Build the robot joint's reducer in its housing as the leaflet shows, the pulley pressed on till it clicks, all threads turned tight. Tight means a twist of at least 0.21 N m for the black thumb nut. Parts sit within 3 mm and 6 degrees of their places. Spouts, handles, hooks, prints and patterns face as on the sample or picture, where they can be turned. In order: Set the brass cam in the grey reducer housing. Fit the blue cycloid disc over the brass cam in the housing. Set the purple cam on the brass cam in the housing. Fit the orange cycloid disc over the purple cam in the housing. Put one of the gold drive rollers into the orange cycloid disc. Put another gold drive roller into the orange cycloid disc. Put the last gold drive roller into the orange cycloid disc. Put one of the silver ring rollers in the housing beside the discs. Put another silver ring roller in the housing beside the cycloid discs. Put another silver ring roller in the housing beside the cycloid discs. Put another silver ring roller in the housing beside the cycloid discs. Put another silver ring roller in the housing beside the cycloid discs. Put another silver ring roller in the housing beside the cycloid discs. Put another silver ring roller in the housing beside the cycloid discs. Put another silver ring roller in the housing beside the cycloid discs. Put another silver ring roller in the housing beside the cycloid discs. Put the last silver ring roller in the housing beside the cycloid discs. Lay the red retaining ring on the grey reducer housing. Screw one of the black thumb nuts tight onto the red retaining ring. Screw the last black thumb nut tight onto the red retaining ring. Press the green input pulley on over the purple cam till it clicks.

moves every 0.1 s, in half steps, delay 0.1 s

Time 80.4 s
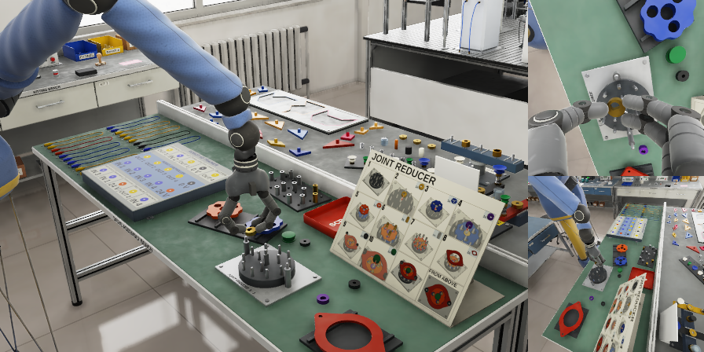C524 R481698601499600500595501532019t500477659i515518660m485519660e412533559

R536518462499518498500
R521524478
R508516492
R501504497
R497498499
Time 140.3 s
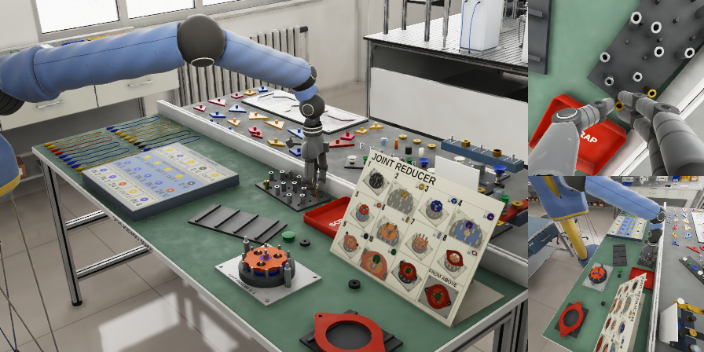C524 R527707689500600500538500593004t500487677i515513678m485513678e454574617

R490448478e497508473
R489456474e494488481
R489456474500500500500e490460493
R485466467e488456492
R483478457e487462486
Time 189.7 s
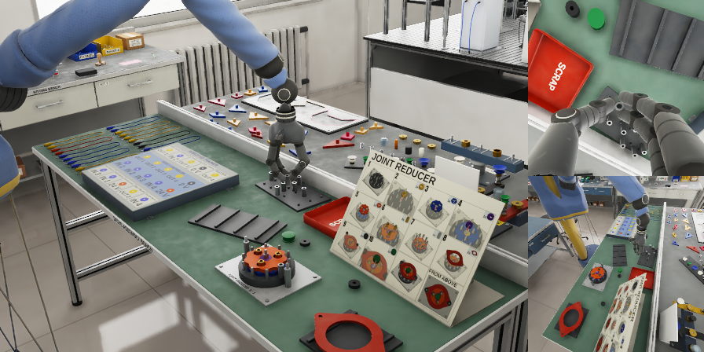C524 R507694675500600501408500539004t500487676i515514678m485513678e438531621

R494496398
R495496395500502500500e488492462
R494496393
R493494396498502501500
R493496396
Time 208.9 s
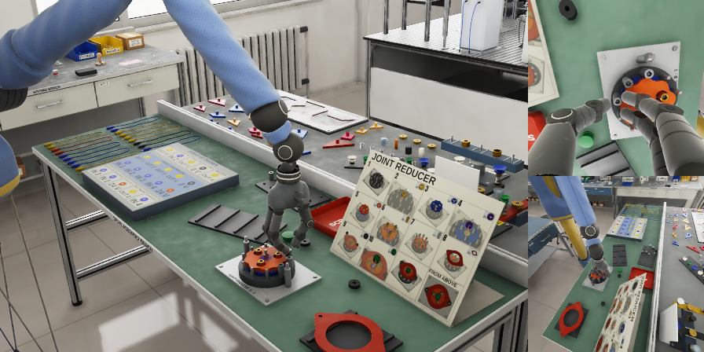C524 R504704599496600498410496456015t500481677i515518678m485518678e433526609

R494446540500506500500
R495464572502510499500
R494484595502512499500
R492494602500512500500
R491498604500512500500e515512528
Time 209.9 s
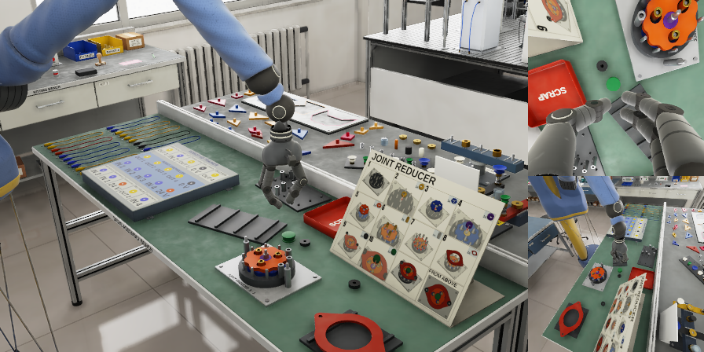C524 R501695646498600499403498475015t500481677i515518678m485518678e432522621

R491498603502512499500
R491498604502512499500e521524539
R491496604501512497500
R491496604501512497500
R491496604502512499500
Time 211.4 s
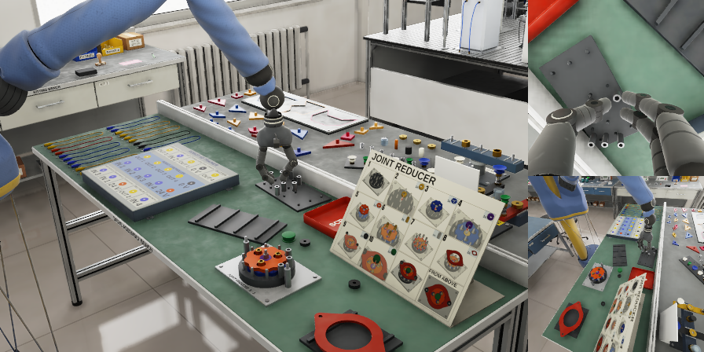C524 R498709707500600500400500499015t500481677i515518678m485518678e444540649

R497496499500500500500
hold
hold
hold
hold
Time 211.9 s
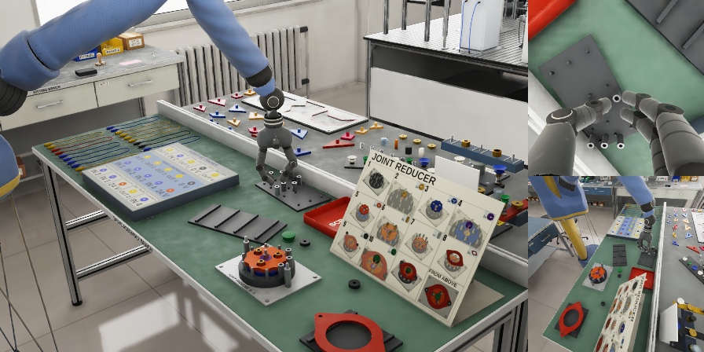C524 R498709707500600500400500499015t500481677i515518678m485518678e444540649

hold
R500508496
R502520495
R503528497
R499528498t500504500i500496500m500495500
R497516499t500505500i500495500
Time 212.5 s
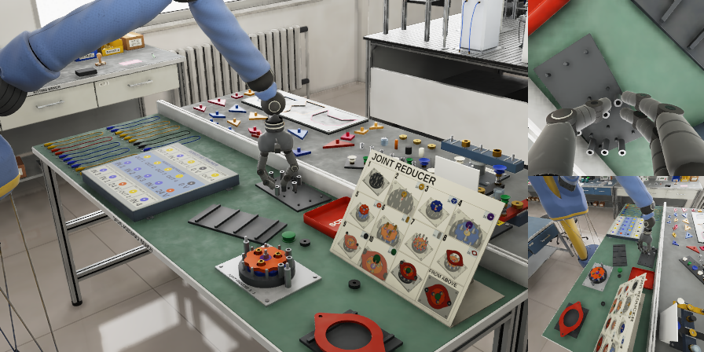C524 R499714706500600500400500499015t500481677i515518678m485518678e446545650

R497504499i500495500m500495500
Rt500502499i500498499m500497499
Rt500503499i500498499m500497499
Rm500497499
R497496499
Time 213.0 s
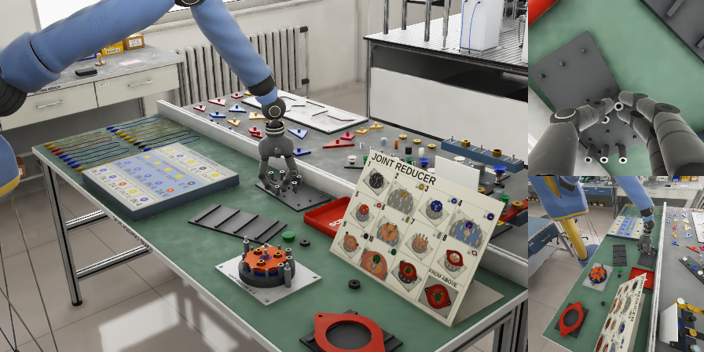C524 R499716706500600500400500499005t500485676i515514678m485513678e446546650

Ri500498500
hold
hold
hold
R497484499
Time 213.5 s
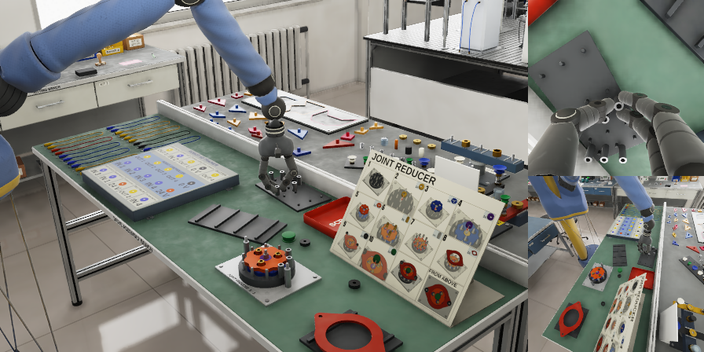C524 R499716706500600500400500499004t500486676i515513678m485512678e446546650

R497470499
R497450499e489478500
R497434493e485466496
R497418479e480456478
R498418455499502503500e479456463
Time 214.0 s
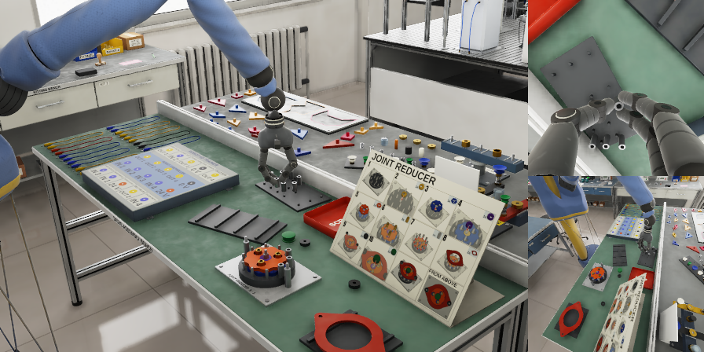C524 R499707706500600500400500499004t500486676i515513678m485512678e443539648

R498440426e483466451
R499468404e489480441
R497488390e493490440
R499494389e493492444
R496498388498502501500e493494449
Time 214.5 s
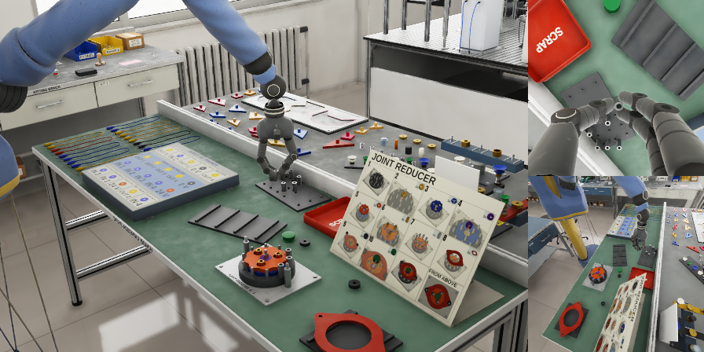C524 R498694682499600500400499500004t500486676i515513678m485512678e436526628

R496496388e492494451
R496496386499502503500e491494456
R498496387e491496460
R498496387e492498462
R499496389e491498465
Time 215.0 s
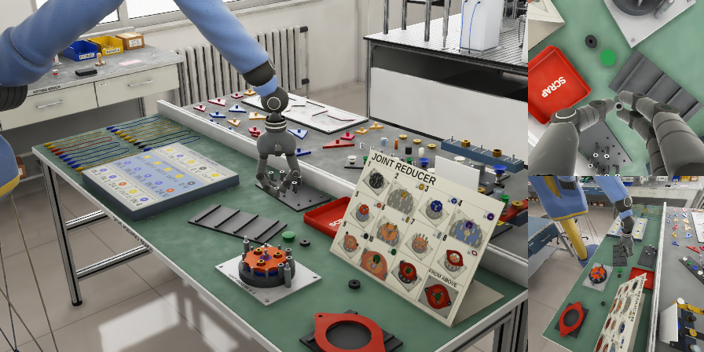C524 R498694651498600500400498502004t500486676i515513678m485512678e431522615

R497496390498502501500e492500466
R496496388e494502467
R498496385e496504467
R498500392e500510470
R497512405498502501500e507522475
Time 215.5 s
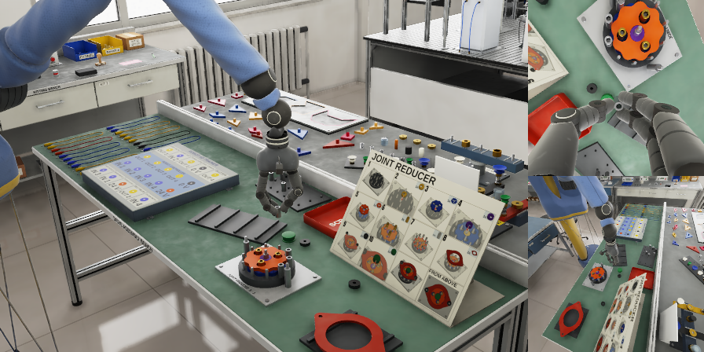C524 R498694624497600500400497503004t500486676i515513678m485512678e428520607

R498524420e515532480
R498534451e522538486
R497534479500500500500e525538493
R498522495
hold
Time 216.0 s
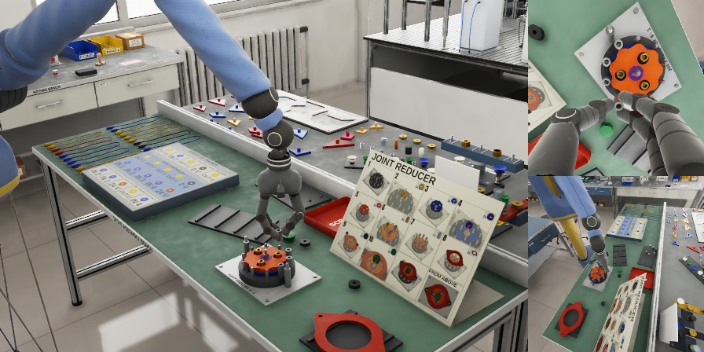C524 R498703607496600500400496503004t500486676i515513678m485512678e430525601

Ri500497499m500499500
hold
hold
R497498499
hold
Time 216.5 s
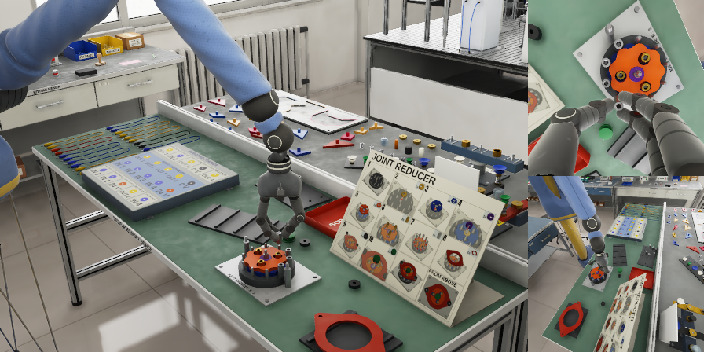C524 R498703606497600500400497503004t500486676i515513678m485512678e430525601

hold
hold
R497500497506500499500
R498504496513500501500
R498508495
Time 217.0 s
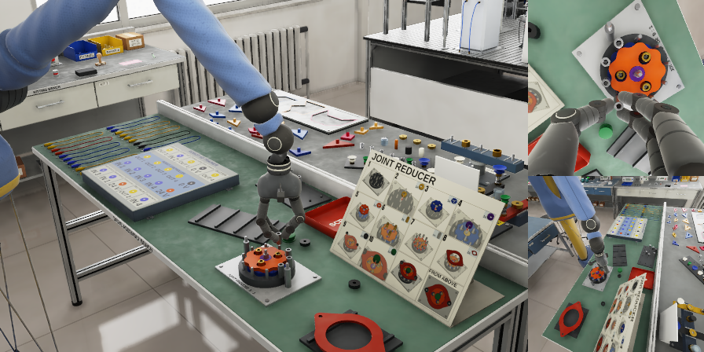C524 R498704606496600504400496503004t500486676i515513678m485512678e430526598

R498510496504500500500
R497510499
R496510502
R496510500
R497508497
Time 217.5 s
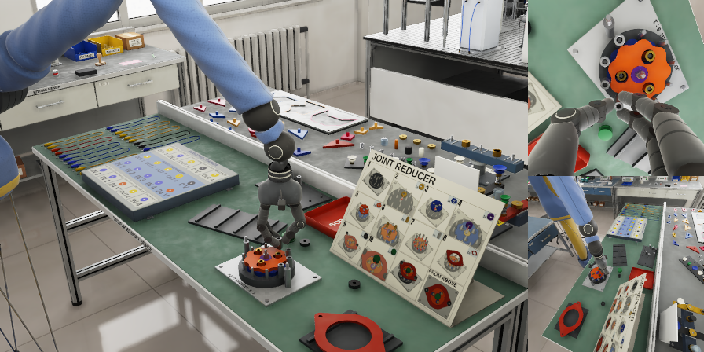C524 R498707606496600506400496503004t500486676i515513678m485512678e431529597

R498506496
R499506498
R497502499
hold
hold
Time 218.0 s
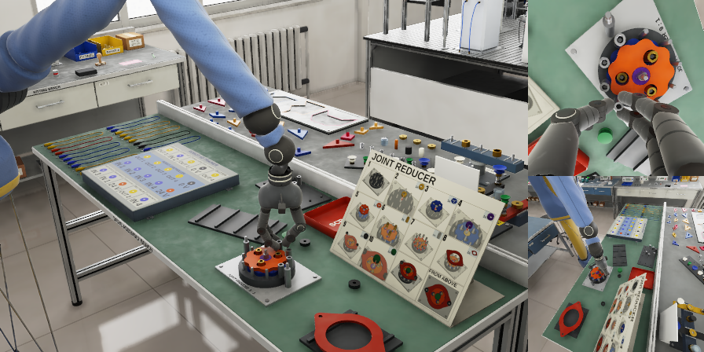C524 R498709606496600506400496503003t500486676i515512678m485512678e432530597

Ri500499500
Rt500501500m500499500
Rt500499500i500501500m500501500
R497496499t500498500i500503500m500503500
Rt500496500i500504500m500504500
Rt500496500i500505500m500505500
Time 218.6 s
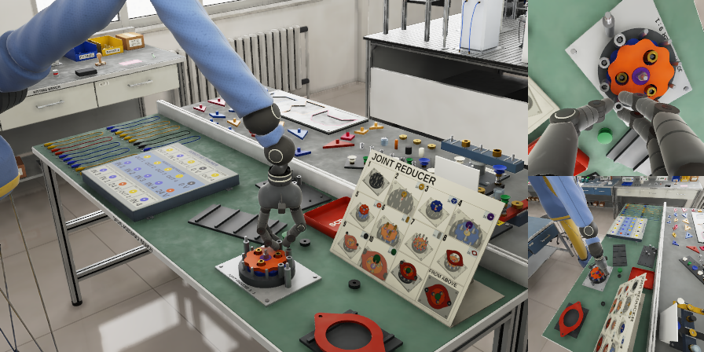C524 R498709606496600506400496503008t500484676i515514678m485514678e432530597

Ri500503500
Ri500502500m500503500
Rt500499500i500501500
hold
Ri500501500
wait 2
R497478499
R498458501
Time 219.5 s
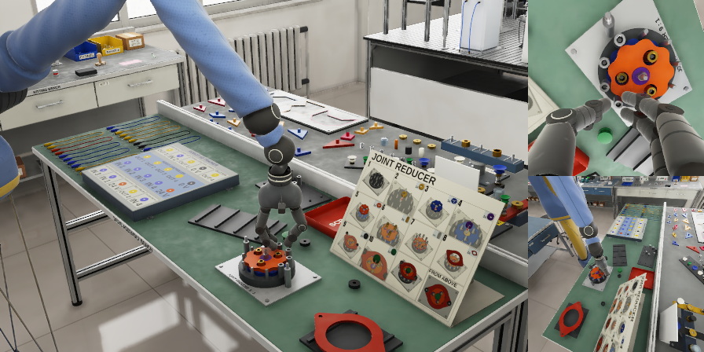C524 R498709606496600506400496503015t500480677i515518678m485518678e432530597

R497442508500496500500
R497438523500490500500
R502454554499486498500
R502474584497482499500
R502490600497480499500
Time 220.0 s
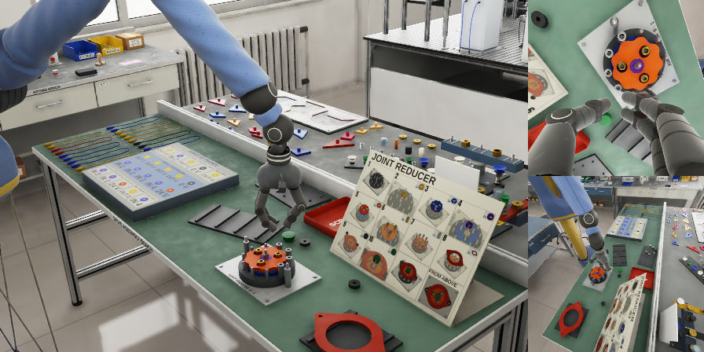C524 R498696615497600505400497495016t500480677i515518678m485518678e427521603

R505494605497480499500
R503496606499482498500e524516555
R502496604499482498500
R500496605499480498500
R502496604500480500500
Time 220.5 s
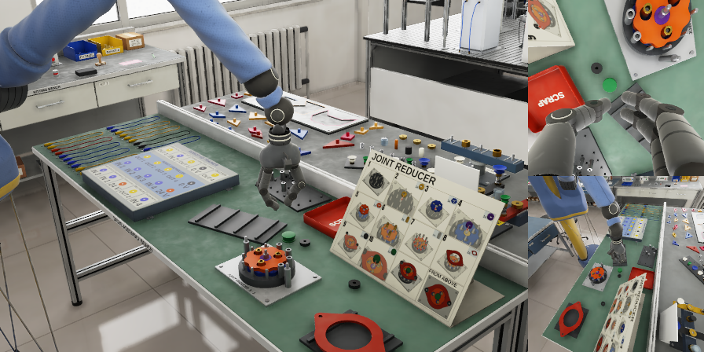C524 R500695641497600503402498479016t500480677i515518678m485518678e431521615

R502498604502480499500
R501498602501480497500e521520558
R502496604499480498500e519518568
R501494607499480498500e519522568
R500496605501482497500e516524567
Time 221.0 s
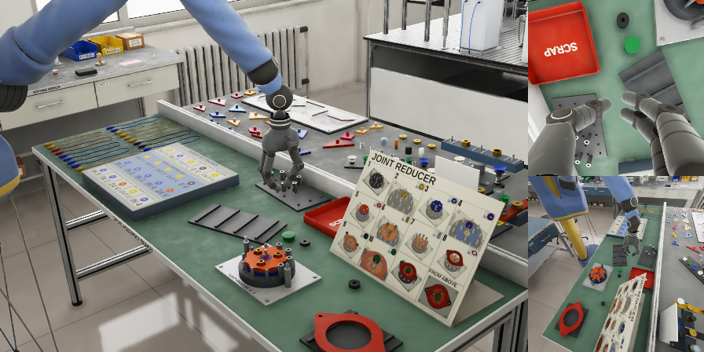C524 R501695672497600501409498458016t500480677i515518678m485518678e435524635

R501496602501482497500
R502496604501480497500
R501498602501480497500
R501508596501480497500
R500520585501482497500
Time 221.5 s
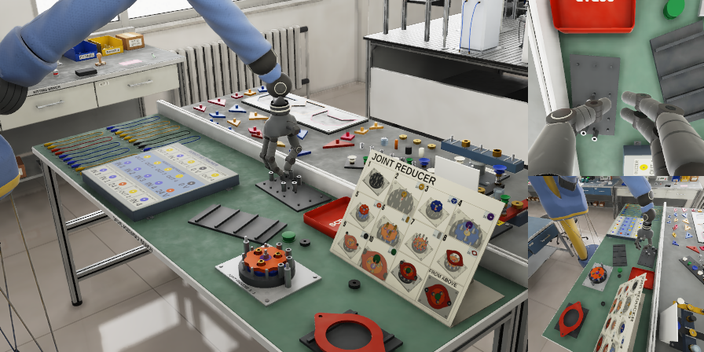C524 R503696701499600500418499443016t500480677i515518678m485518678e437529654

R501536563501488497500
R500546539
R498546516e521548528
R497536503
R497518499
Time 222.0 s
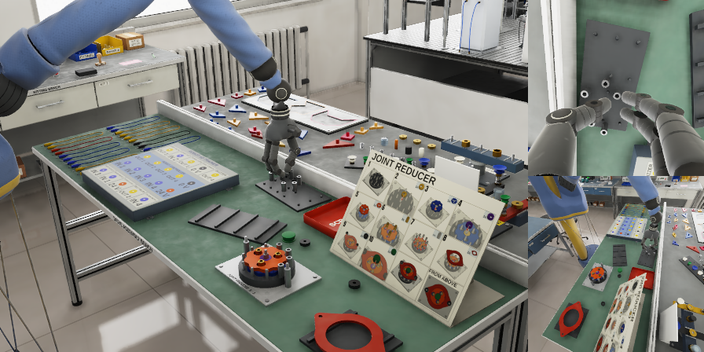C524 R503707714500600499423500437016t500480677i515518678m485518678e440538665

hold
hold
hold
hold
hold
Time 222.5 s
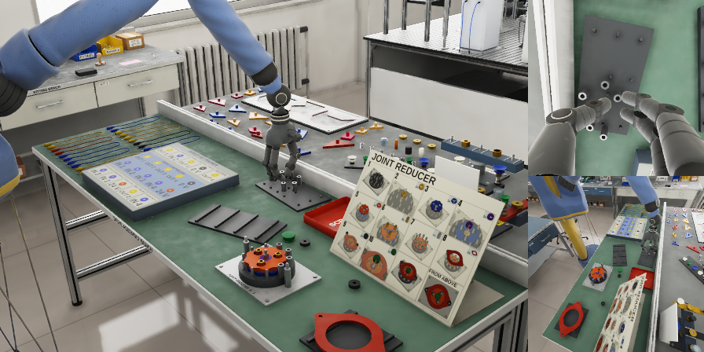C524 R503709714500600500422500437016t500480677i515518678m485518678e440539665

hold
R499508498
R499522498
R499530498
R499528498t500504500i500496500m500495500
R499516498t500505500
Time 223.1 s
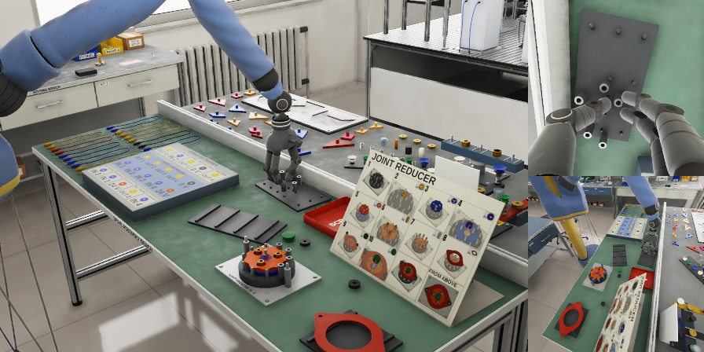C524 R504715714500600500422500437014t500481677i515518678m485518678e442543666

R497504497t500505500i500496500m500495500
Rt500501500i500499500m500498500
Rt500503499i500498500m500497499
hold
Ri500498499
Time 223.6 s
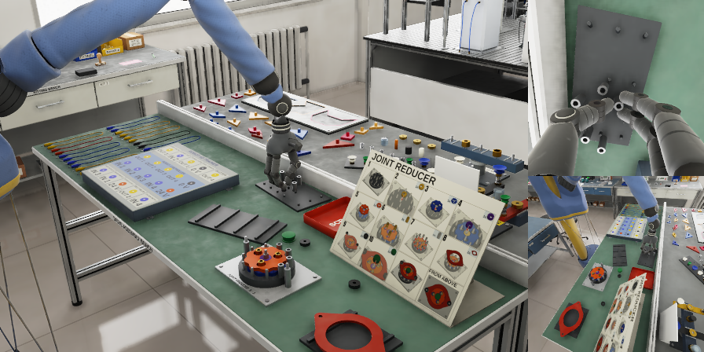C524 R504716713500600500422500437006t500486676i515514678m485513678e443544666

Ri500498499
hold
hold
hold
R497486499
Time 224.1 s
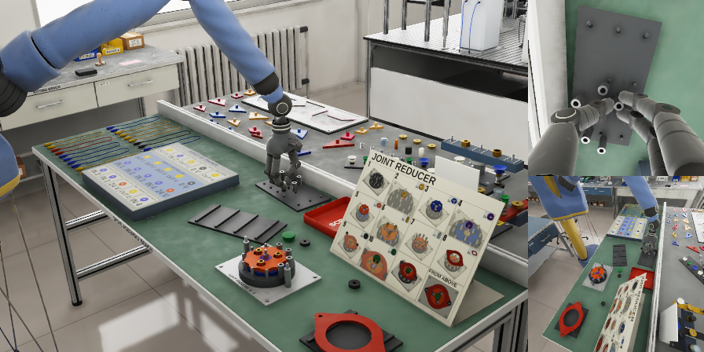C524 R504716713500600500422500437004t500486676i515514678m485512678e443544666

R497472499
R497454499
R496438495
R495424485
R492418466e479456477
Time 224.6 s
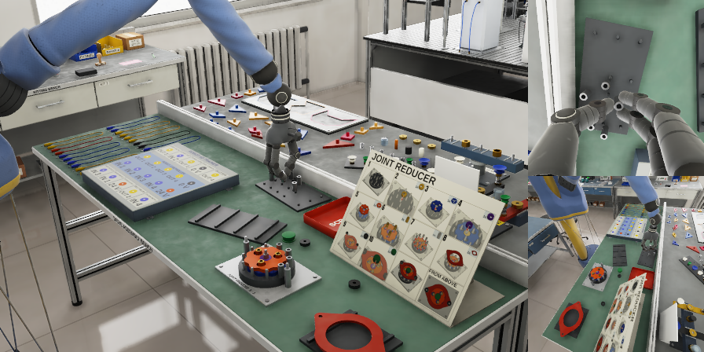C524 R503706713501600500423501437004t500486676i515514678m485512678e440538663

R490436437499500503500e482460464
R485460412
R484482400
R484494395498502501500
R484496395
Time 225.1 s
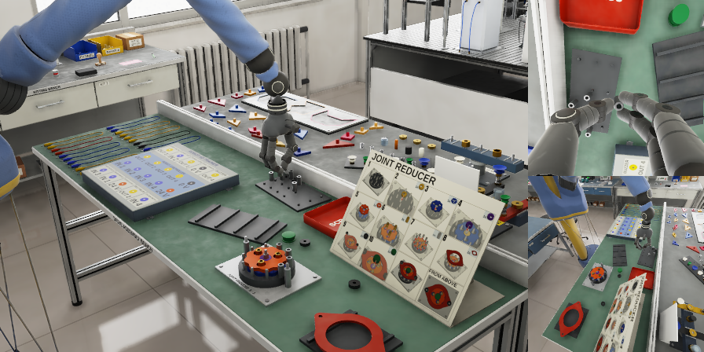C524 R500694689500600500422500437004t500486676i515514678m485512678e434524645

R483496396e497490458
R482496394496500502500
R482494394
R484496394
R483496392
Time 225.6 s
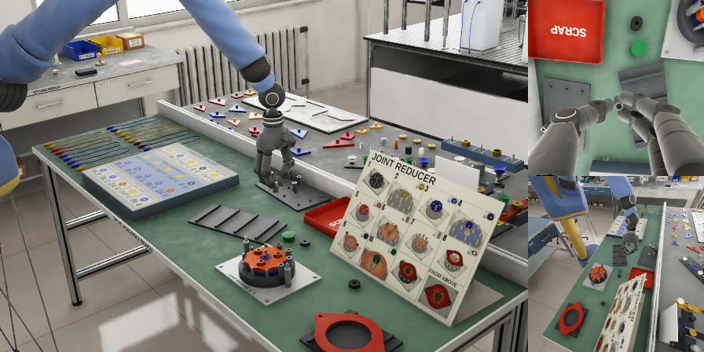C524 R496694664499600499422499438004t500486676i515514678m485512678e431519635

R484496394e495498465
R482496394498500501500e496498471
R483496396e497502469
R482496394498502501500e498504466
R482498394e499506468
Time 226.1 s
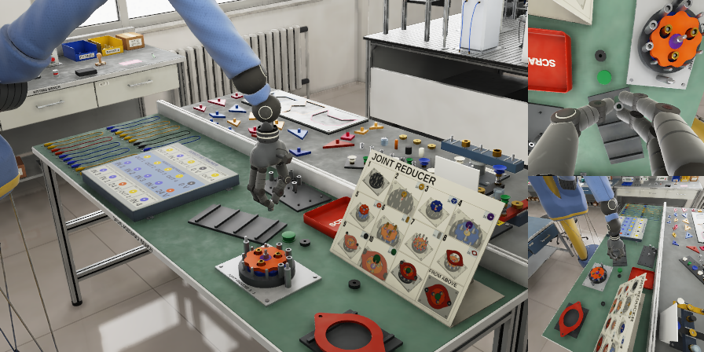C524 R492694632498600499422498438004t500486676i515514678m485512678e427514621

R483502398498500501500e502510471
R485514412e512522473
R488526429498500501500e521530478
R491534456e527538486
R496532480t500502499
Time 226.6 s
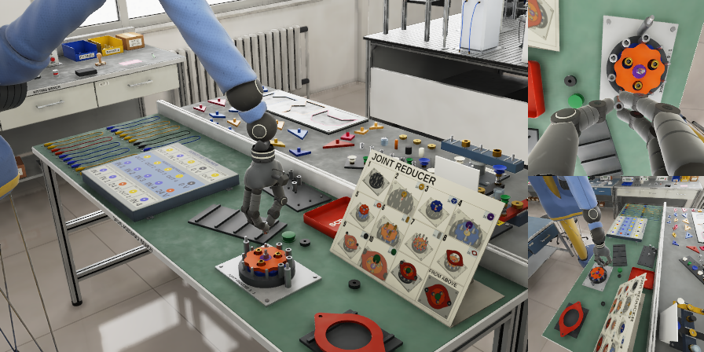C524 R489700611498600498422497438004t500486676i515514678m485512678e428517614

R498520495
hold
R496496500
hold
R497496499
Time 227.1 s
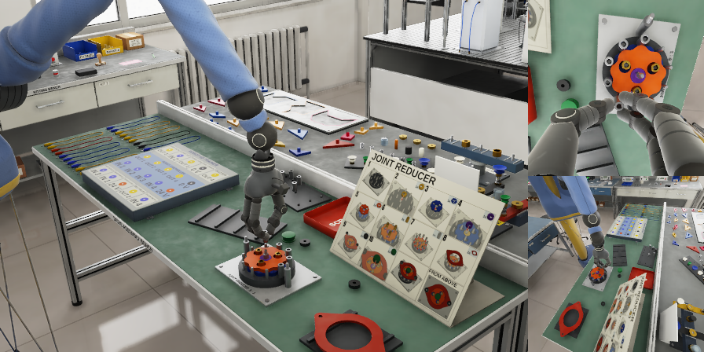C524 R489703610498600498422497438004t500486676i515514678m485512678e429519614

hold
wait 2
R498500496506500504500
R500504496510500509500
R500510496
R499510498
